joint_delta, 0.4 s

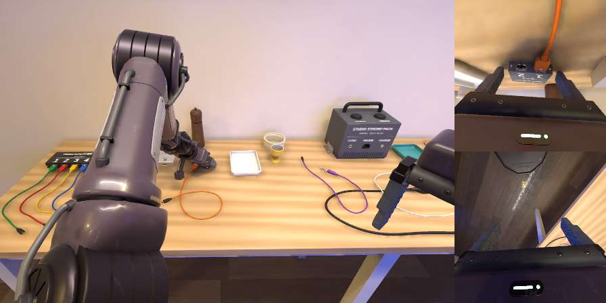R joints 148 2 -102 89 -84 58 173, 372 53 1160, 0 0 -100, 0 100 0, 110. L joints 135 43 135 86 25 -3 163, 454 707 859, 55 33 -76, -51 86 0, 94. Torso joints 656. Camera 107 75 1386, 49 67 -56, 80 -60 0

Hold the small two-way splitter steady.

L499501501498499501501460
